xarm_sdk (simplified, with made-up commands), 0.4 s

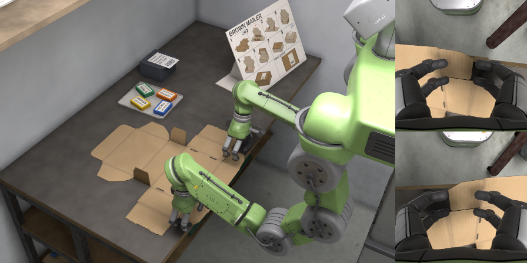R 438 -165 11, -1 17 -98, 0 98 17, 45, tips 18 -31 131, 18 31 130, -18 31 130, -18 -31 130. L 436 157 12, 0 -17 -99, -1 99 -17, 46, tips 18 31 131, 18 -30 131, -18 -30 131, -18 31 131. Base. Camera -61 969 1202, 38 -65 -66, -86 -50 0
right.set_servo_cartesian([437.5, -164.5, 11.1, 170.0, -0.4, -179.9])
right.set_gripper_position(306)
right.move_thumb(18.4, -30.8, 131.0)
right.move_index(18.4, 30.5, 130.5)
right.move_middle(-18.4, 30.5, 130.5)
right.move_ring(-18.4, -30.8, 130.5)
left.set_servo_cartesian([435.9, 156.7, 12.5, -170.1, -0.1, -179.6])
left.set_gripper_position(308)
left.move_thumb(18.4, 31.3, 130.8)
left.move_index(18.4, -30.5, 130.6)
left.move_middle(-18.4, -30.5, 130.6)
left.move_ring(-18.4, 31.2, 130.7)
base.move(0.0, 0.0, 0.0)

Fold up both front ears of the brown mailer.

right.set_servo_cartesian([437.3, -160.9, 0.1, 170.0, -0.2, -179.9])
right.set_gripper_position(307)
right.move_thumb(18.4, -30.6, 131.0)
right.move_index(18.4, 30.5, 130.1)
right.move_middle(-18.4, 30.5, 130.1)
right.move_ring(-18.4, -30.9, 130.9)
left.set_servo_cartesian([436.3, 153.9, 1.2, -170.0, 0.0, -179.6])
left.set_gripper_position(309)
left.move_thumb(18.4, 31.6, 131.0)
left.move_index(18.4, -30.7, 130.7)
left.move_middle(-18.4, -30.7, 130.7)
left.move_ring(-18.4, 31.6, 130.7)
base.move(-0.1, -0.1, 0.0)
